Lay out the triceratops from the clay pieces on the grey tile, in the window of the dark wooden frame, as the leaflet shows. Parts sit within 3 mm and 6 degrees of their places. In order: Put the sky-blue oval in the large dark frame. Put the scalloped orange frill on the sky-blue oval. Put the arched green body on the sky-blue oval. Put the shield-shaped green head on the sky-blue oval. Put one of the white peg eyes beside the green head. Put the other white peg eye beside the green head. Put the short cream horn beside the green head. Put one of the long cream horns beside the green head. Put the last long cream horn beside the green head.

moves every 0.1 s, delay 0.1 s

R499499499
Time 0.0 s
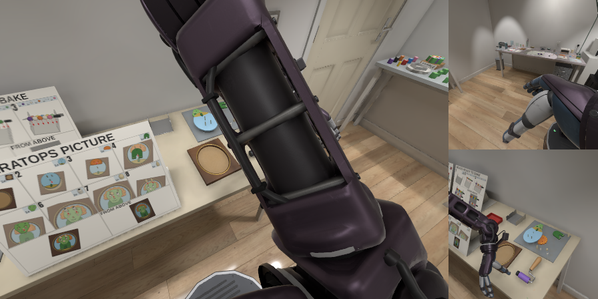C547 R564573338556578528551494414080t513490603i518589604m503590605r489590602l476588586e495504300

B500499502
B499496508
R500500499 B497491517
B495486526
B494481535
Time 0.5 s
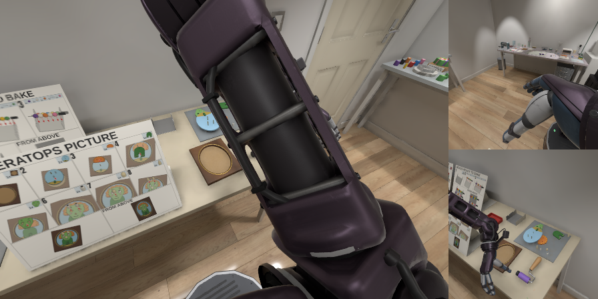C547 R564573338557578528551494414080t513490603i518589604m503590605r489590602l476588586e496504301

B493477543
B492472551
B491469557
B490465564
B490462569
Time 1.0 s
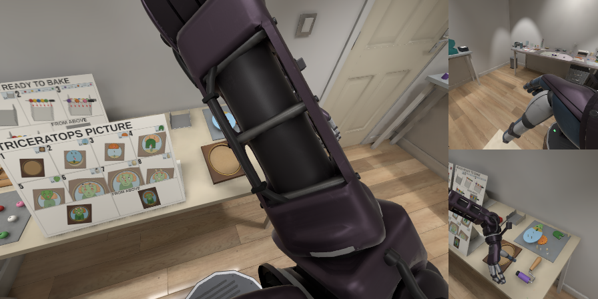C547 R564573338556578527551494414080t513490603i518589604m503590605r489590602l476588586e496505301

B489459574
B489457579
B488455583
B488453586
B488452588
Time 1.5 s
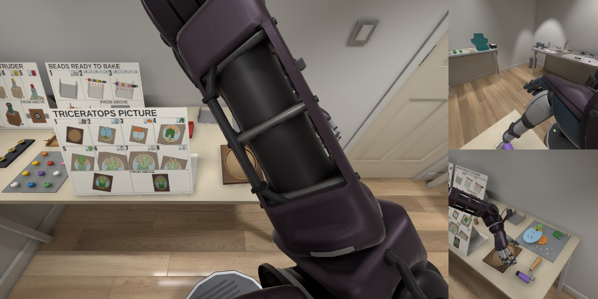C547 R564573338556578527551494414080t513490603i518589604m503590605r489590602l476588586e496505301

B488452588
B488453586
B488454585
B489455582
B489456580
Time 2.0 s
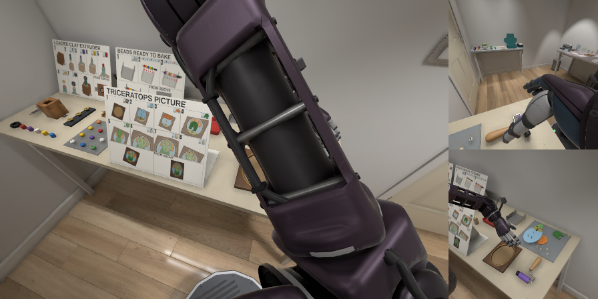C547 R564574338556578527551494414080t513490603i518589604m503590605r489590602l476588586e495505301

B489458577
B489461573
B490465566
B491468559
B492471553
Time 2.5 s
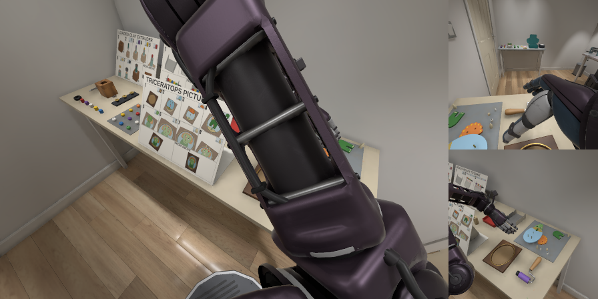C547 R564573338556578528551494414080t513490603i518589604m503590605r489590602l476588586e495504301

B493475545
B494480537
B495485529
B496489520
B498494512
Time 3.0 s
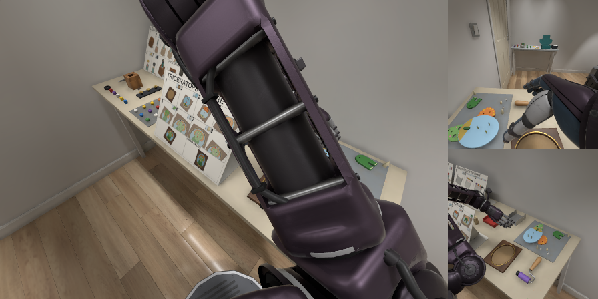C547 R564574338556578527551494414080t513490603i518589604m503590605r489590602l476588586e495504300

hold
hold
hold
hold
hold
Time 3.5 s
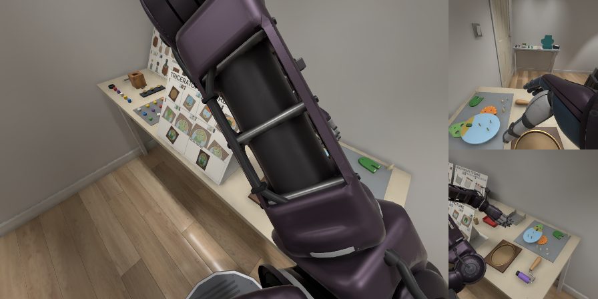C547 R564573338556578528551494414080t513490603i518589604m503590605r489590602l476588586e495504300

hold
Ri499500500m500490501r500495501l500499500
Ri497500500m500463490r500472498l501485506
Ri496500500m501451469r501448478l504459500
Ri496500500m502464462r502454460l506448478
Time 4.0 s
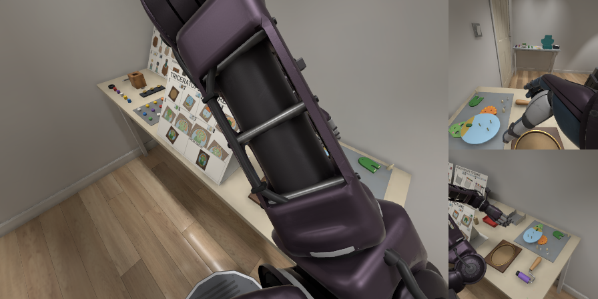C547 R564573338556578527551494414073t513490603i516589604m503563601r490570602l477578590e495504301

Rm501484472r501476459l504464462
Rm501496488r501494478
Rm500498494l500500485
Rm500500496r500500498l500500494
Rr500501496l501500496
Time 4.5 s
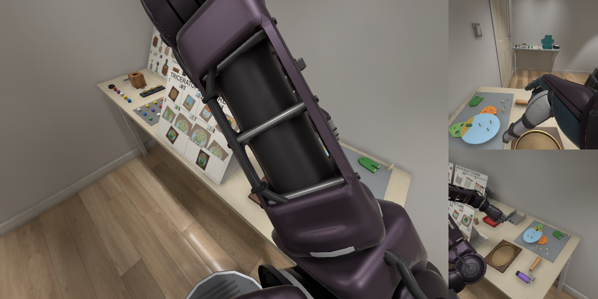C547 R564573338556578527551494414060t513489603i513589604m505536564r492533559l482533552e495504300

R501499499498498499500
R504499499494496498500r500500498
R507499500489493497500
R511498500484489496500
R514498501478486494500
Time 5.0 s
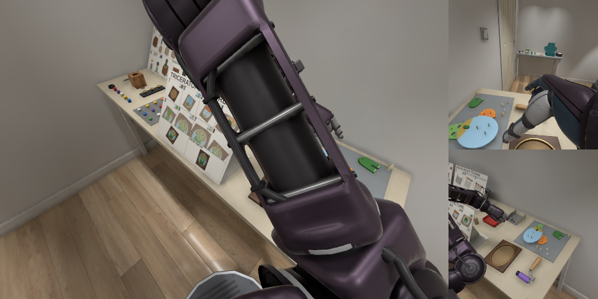C547 R566573338557579523556483419061t513489603i513589604m505537563r492534556l482533550e495505302

R517497501472484492500
R520497503467482491500
R522496504461481491500
R523495505454480489500
R523494507449480488500
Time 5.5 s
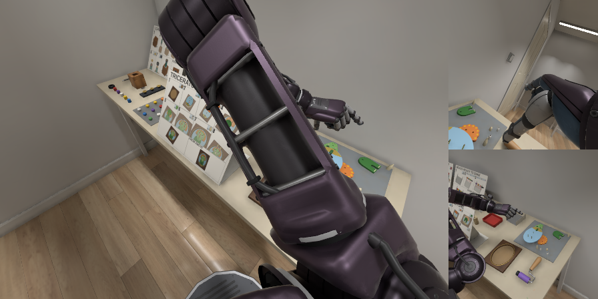C547 R578571339566575492570435470061t513489603i513589604m505537563r492534556l482533550e496514309

R523493509443481486500
R523492512438483484500e502529517
R522492516432484481500e503532517
R519493520428486478500e505534517
R516495524425489475500e503536515
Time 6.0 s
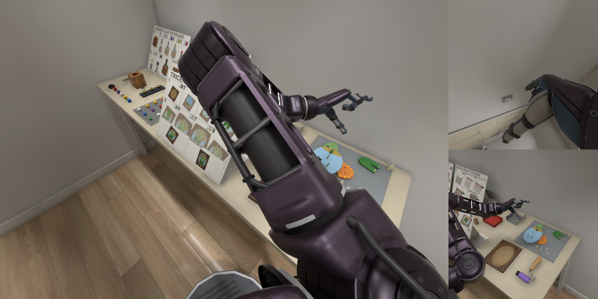C547 R589567344586528458549435558061t513489603i513589604m505537563r492534556l482533550e497525315

R512498529422491471500e505538514
R508504533421493467500e507541513
R504513536420493462500e508541511
R500522537420493458500
R496533536422493455500e511543507
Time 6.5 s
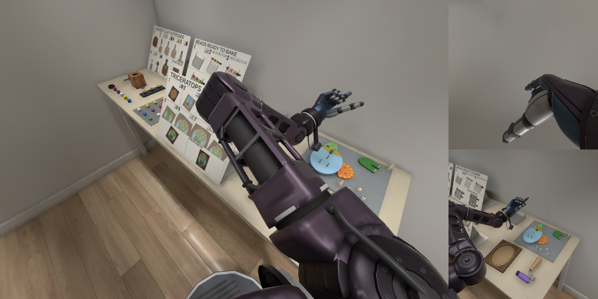C547 R593567364572431509531543585061t513489603i513589604m505537563r492534556l482533550e500549323

R493544532423491451500e515538506
R493556525425488449500e516537504
R495565515428485449500e514538501
R497567505432482451500e516535500
R500561496437479454500e517525501
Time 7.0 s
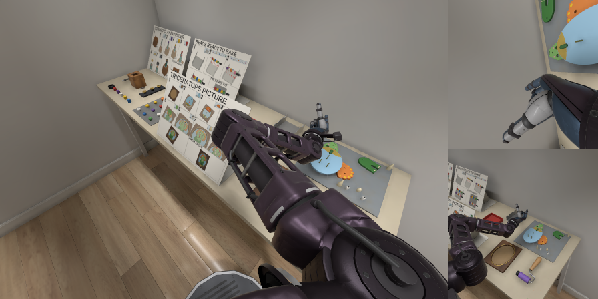C547 R589594378511461592572566519061t513489603i513589604m505537563r492534556l482533550e505565324

R503546491445477459500e517513503
R506529489453477465500e517501505
R508513488461478471500e516491507
R510503486466480476500e516485508
R510498483470481480500e516482508
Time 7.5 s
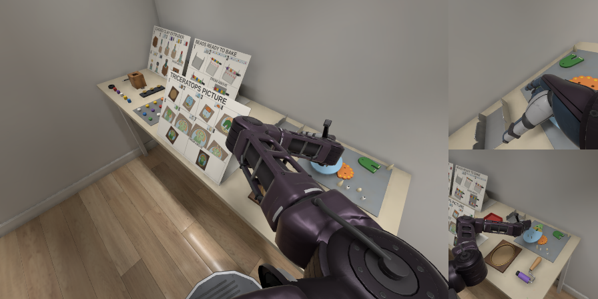C547 R590614374477549584597521515061t513489603i513589604m505537563r492534556l482533550e513570326

R511497481472482483500e514484506
R511496479475483485500e513486505
R510496478477485488500e512487504
R509496478480487491500e511487504
R508496479483489493500e510489503
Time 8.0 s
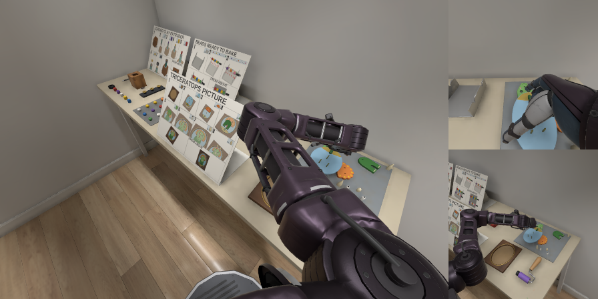C547 R596614363475585546593507537061t513489603i513589604m505537563r492534556l482533550e520563329

R507497481486491494500e507492502
R505497485489493496500e507492502
R503497489492495497500
R502498493495497499500
hold
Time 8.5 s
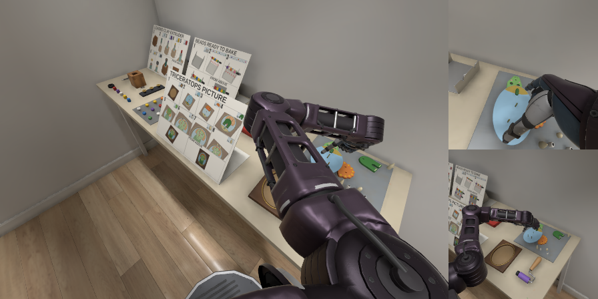C547 R599612354478595524587509548061t513489603i513589604m505537563r492534556l482533550e523557330

hold
R499499499
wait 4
R499499499
hold
R499499498
hold
R499499499
hold
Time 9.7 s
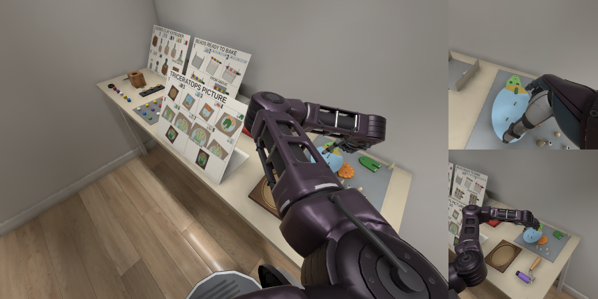C547 R599612354477595523587509548061t513489603i513589604m505537563r492534556l482533550e523557330

R499501500t500510501i500486501
R500505501t500512501
R501512502500501499500i500493501
R502519504t500505500i500497500
R501523505500501500500i500496500
R501522504t500507501i500490500m500500498r500500499l500500499
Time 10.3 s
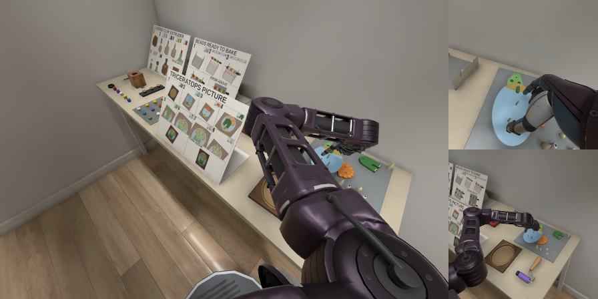C547 R599619356478595523588509547041t513502604i513574605m505537563r492534556l482533550e524562329

R500519502500501500500t500502500i500501500m501500500r500501500l499500500
R500516499i500503500r500500501l500500501
R499512499m500500501r500500501l500500501
R499509499
R500505500
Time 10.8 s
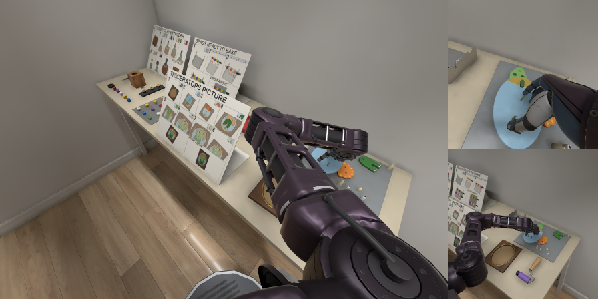C547 R599627356478595523588509546038t513504604i513574605m505537563r492534556l482533550e525567329

R500502499
hold
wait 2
R500499499
R500498499
R500499499
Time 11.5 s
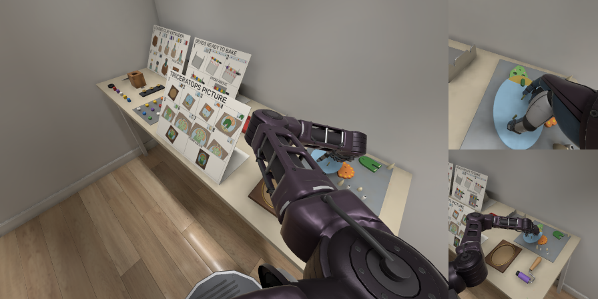C547 R600627356478595523588509546039t513504604i513574605m505537563r492534556l482533550e525568329

R500500499
hold
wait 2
Rt500505500i500495500
hold
Rt500505500i500495500
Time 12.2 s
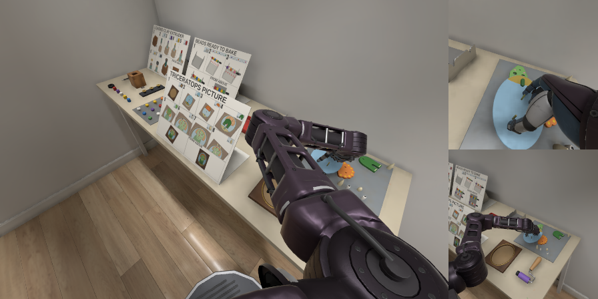C547 R600627356478595523588509546035t513506604i513572605m505537563r492534556l482533550e525568329

Rt500504500i500495500
Rt500504500i500495500
Rt500504500i500500499
Rt500503500i500497500m500500499r500500499l500500499
Rt501507500i501492500m500500497r500500497l501500498
hold
Ri501491499m500500497r500500497l501500498
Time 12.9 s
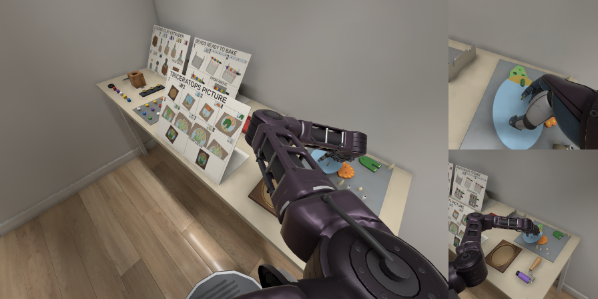C547 R600627356478595523588509546028t513511605i513567606m505537561r492534554l482533549e525568329

Rt500507499m500500497l500500498
Rr500500498l500500498
Rt500508499i500493499m500500497r500500498l500500498
hold
R499494499m500500498r500501498l500501498
R499488499
R499479499501498500500
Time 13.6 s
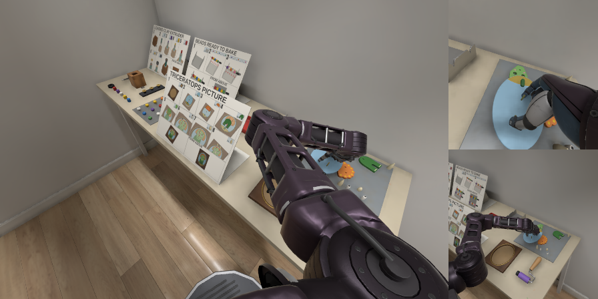C547 R600627356478595523588509546028t513511604i512567605m505537555r492534550l482533545e525568329

R498474498501496500500
R496479496500491500500r500501499l500501500e502488502
R493487496500486500500e506491502
R492494494500482500500e510489502
R491498494500480500500e514481503
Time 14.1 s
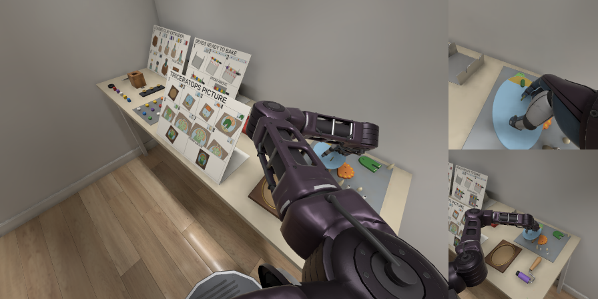C547 R598618355475595520581509558028t513511604i512567605m505537555r492535549l482534544e526561330

R490499494500480500500e516476503
R490500493500480500500e518477502
R490499493500480500500
R491499494500480500500
R490501494500480500500
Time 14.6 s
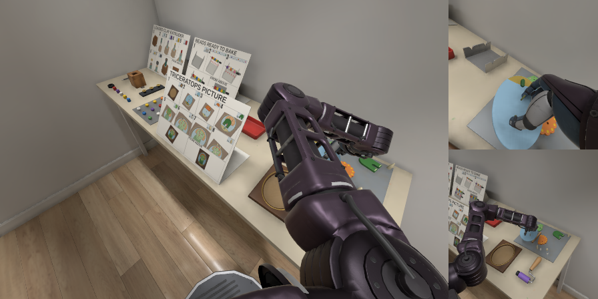C547 R593618352470595511558509581028t513511604i512567605m505537555r492535549l482535544e532553331

R490500494500479500500
R490500494500479500500e534449495
R490499494500480500500e536445493
R489498493500479500500e530461491
R490499493499479500500e521481493
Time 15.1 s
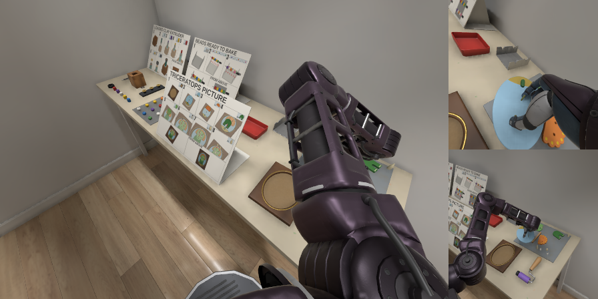C547 R588619350468595501527508596028t513511604i512567605m505537555r492535549l482535544e543541329

R489499494500480500500e521483492
R489499495500480500500e521483491
R489499494500480500500e520485491
R490500494500480500500e520487491
R490500494500480500500e520488490
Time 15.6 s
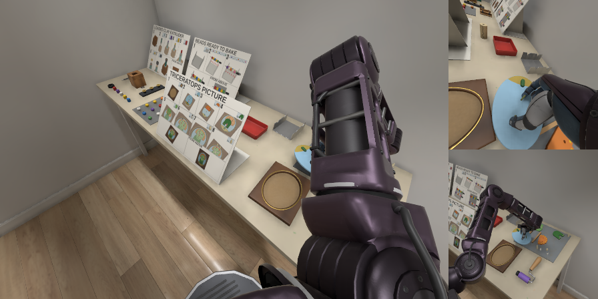C547 R583618346470595489491509599028t513511604i512567605m505537555r492535549l482535544e552531325

R489499494500479500500e514493493
R489499494500479500500e509497496
R488499494500480500500e508497496
R489500494500480500500e506498497
R489500493500480500500e501502500
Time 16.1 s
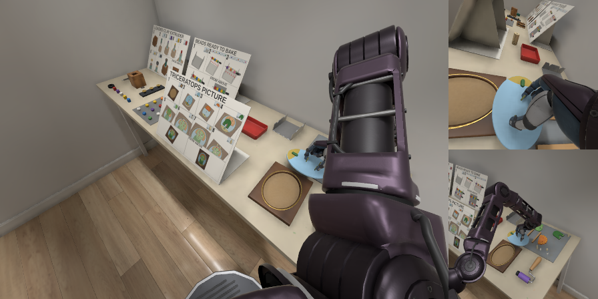C547 R578619343476595479457509590028t513511604i512567605m505537555r492535549l482535544e558527322

R489499494500479500500e500502501
R488499494500479500500e503500499
R488499494500480500500e502499499
R488500493500480500500e498501501
R489500493500480500500
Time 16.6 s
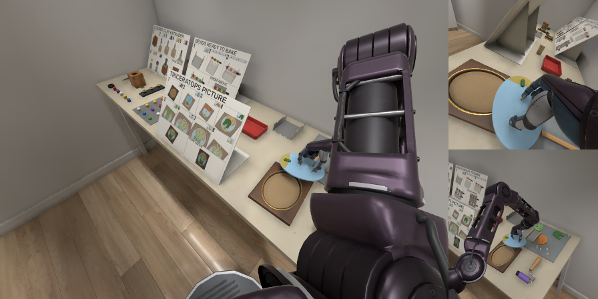C547 R573619340485595472428508569028t513511604i512567605m505537555r492535549l482535544e559526321

R488500494500479500500
R489499494499480500500
R488499493499480500500
R488500493500480500500
R489500493500480500500
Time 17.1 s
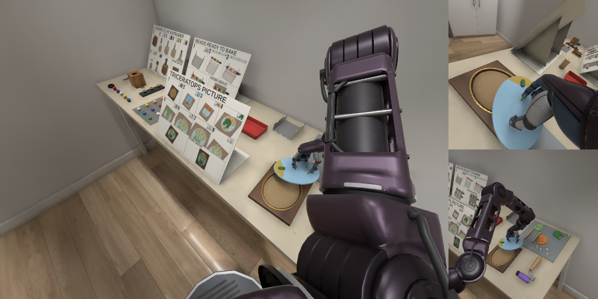C547 R567619337497595468407509536028t513511604i512567605m505537555r492535549l482535544e553528324

R489500493500480500500
R488500493500480501500
R488499493500479500500
R489499493500479500500
R489500493500480500500e487499502
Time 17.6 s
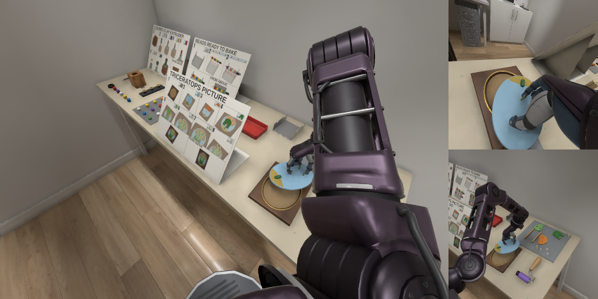C547 R562620334508595469400509501028t513511604i512567605m505537555r492535549l482535544e545528326

R488500493500480500500e487498501
R489499493500480500500
R489499492500480500500
R489500492500480500500
R489501493500481500500
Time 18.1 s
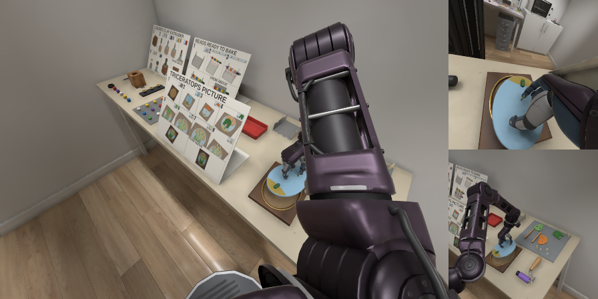C547 R558620331518595474406509466028t513511604i512567605m505537555r492535549l482535544e537527326

R493500495499488500500
hold
hold
hold
hold
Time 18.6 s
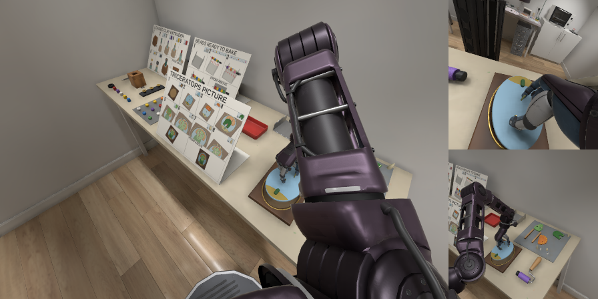C547 R556620330522595476412508453028t513511604i512567605m505537555r492535549l482535544e534527326

R497504498500497500500
R496509497500494500500
R497510497500494500500
R498508498
hold
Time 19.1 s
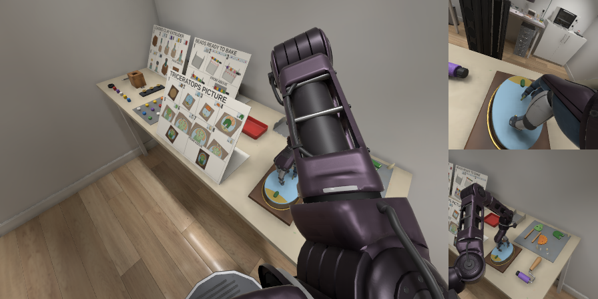C547 R555624329523595477415508448028t513511604i512567605m505537555r492535549l482535544e532530327

R499501499
hold
hold
R500499499
R500500499501500500500
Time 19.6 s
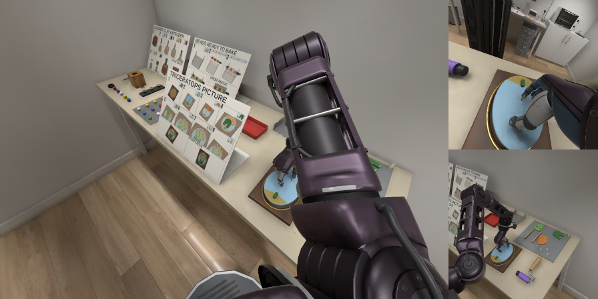C547 R555625329523595477415508448028t513511604i512567605m505537555r492535549l482535544e532530327

R500501498
R500502497
R500503497
R500503498
R500504499
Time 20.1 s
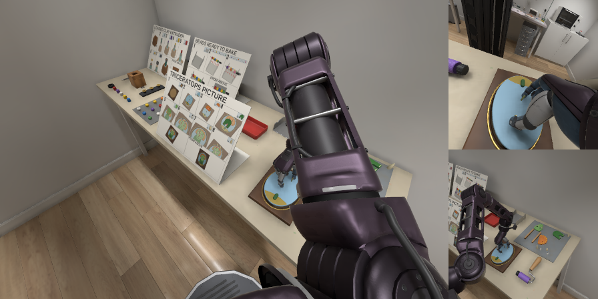C547 R555626329523595478415508448028t513511604i512567605m505537555r492535549l482535544e533531327

R500504499
R500504499
R500504499
R499504499
R499504499
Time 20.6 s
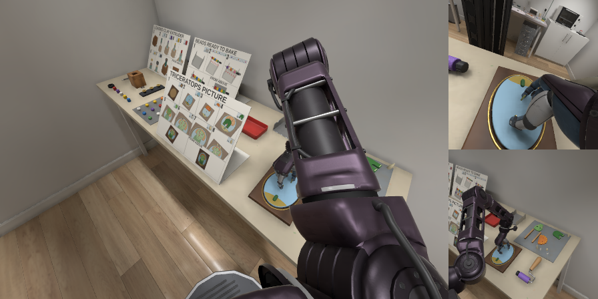C547 R555629329523595478415508448028t513511604i512567605m505537555r492535549l482535544e533533328

R499503499
R500502499
hold
hold
hold
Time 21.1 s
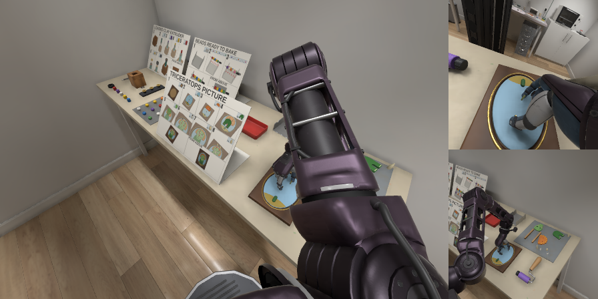C547 R555630329523595478415508448030t513510605i512567605m505537555r492535549l482535544e533534328

R499500499t500504500i501496500
Rt501500500i500499500
Rt500498500i500502500
Rt500496500i500504500
Rt500494500i500507500m500500502r500500501l500500501
Rm500500504l500500502
Rt500498500i500503500m500500505r500497503l500499504
R500499499m500500505r500498503
Rr500499503
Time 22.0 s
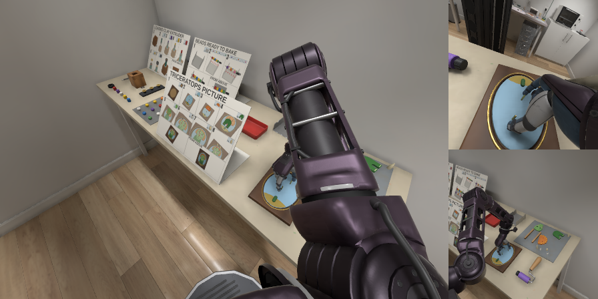C547 R555630329523595478415508448039t513504605i512574605m505537559r492534551l482534547e533534328

Rr500500502l500500501
Rm500500501r500500502
Rr500500502l501499502
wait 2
R499495499
R500490499
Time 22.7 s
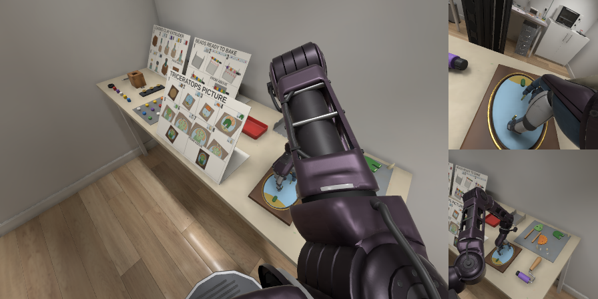C547 R555630329523595478415508448038t513504605i512574605m505537562r492533555l482533550e533534328

R500482499
R501476499500502500500t500494500i500506500
R504476500499506499500t500485499i501513499
R508482501499510499500i500513499e512488496
R513490502498515500500
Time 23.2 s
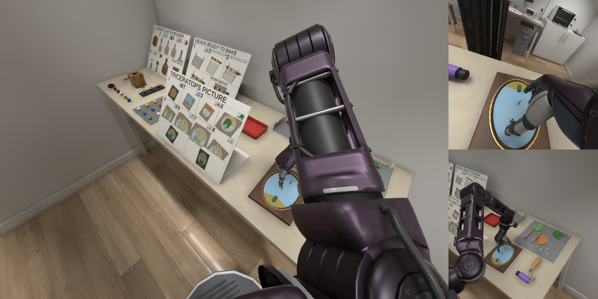C547 R557620329522594476412509454057t513492604i513587605m505537562r492533555l482533550e534527326

R516496502498518500500
R517500502497520500500
R517501502497520500500
R518501502497520500500e526507498
R517500503498520500500e531503495
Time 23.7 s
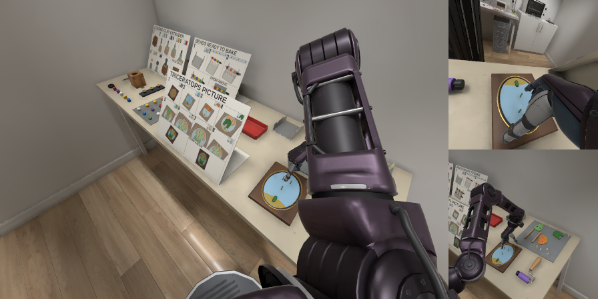C547 R565619330512593465401507485059t513490603i512587605m505537562r492533555l482533550e546530326

R517500503498520500500e532503494
R518500502498520501500e529504493
R518500502497520501500e531505491
R518501502497519501500e531504489
R517501502498519501500e530504489
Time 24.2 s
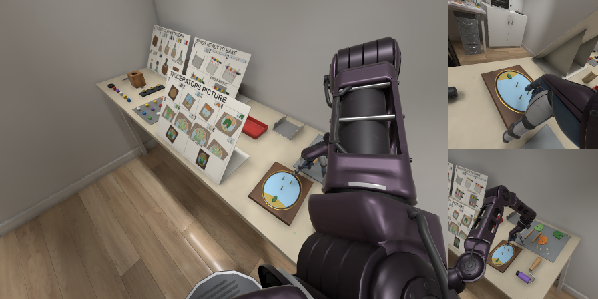C547 R573620332498591459402506519059t513490603i512587605m505537562r492533555l482533550e561531322

R518500501498520501500e530503487
R518500502498520501500e527504487
R518500501498520502500e527505486
R517500502498520502500e527505485
R517501502499520502500e524505485
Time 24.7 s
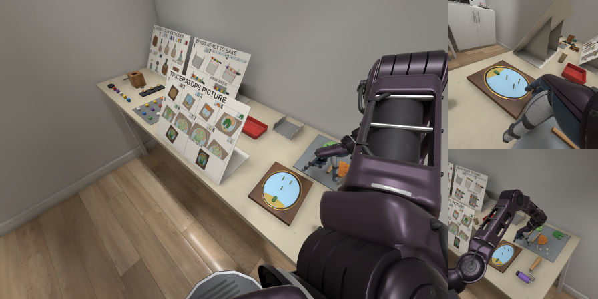C547 R581620333482589459413505548059t513490603i512587605m505537562r492533555l482533550e572533317

R518501501499520502500e525504482
R518500501499520502500e521504484
R517500501499520502500e519504485
R517501501498520502500e518504484
R517501501499520502500e518504484
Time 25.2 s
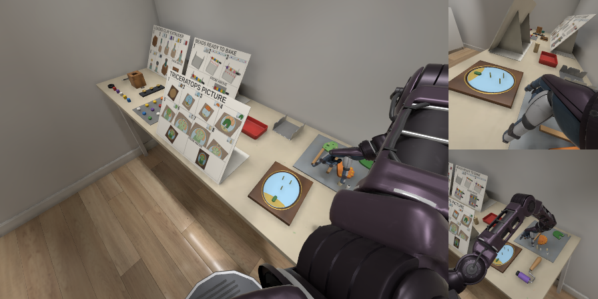C547 R590620334466588466435504576059t513490603i512587605m505537562r492533555l482533550e583534309

R517500501499520502500e516505487
R517500501500520502500e515504486
R517500501500520503500e513504486
R517501500500520503500e511505489
R517501501500520503500e508504491
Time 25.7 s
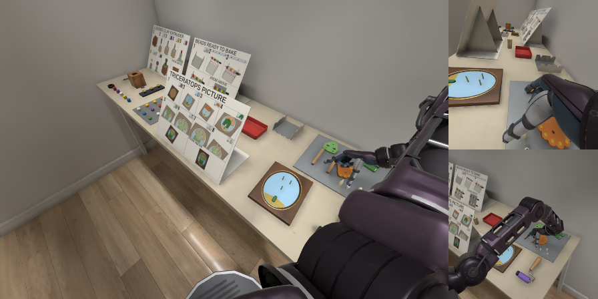C547 R598621335452585479464502593059t513490603i512587605m505537562r492533555l482533550e591535302

R516501501500519502500
R516500501500520502500
R516500500500520502500
R516500501501520503500
R516501501501519503500
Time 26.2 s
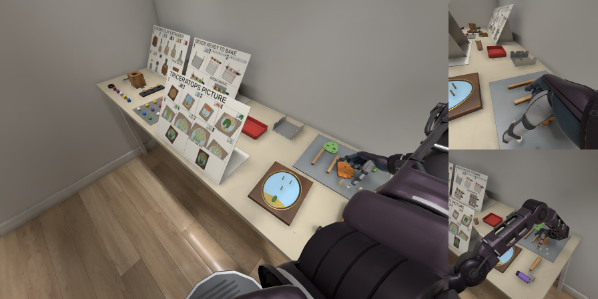C547 R607621337444583497498502600059t513490603i512587605m505537562r492533555l482533550e593536299

R516501501501520502500
R516500500501520502500
R516500500502520502500
R516500500502520502500
R515501501502520502500
